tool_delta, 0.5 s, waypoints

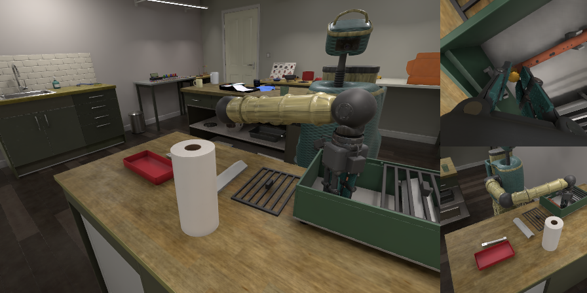R 287 360 486, 0 100 -1, 98 0 18, 21. Camera 453, -2 39 92, 100 4 0

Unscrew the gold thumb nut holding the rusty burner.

R500500499499501526512
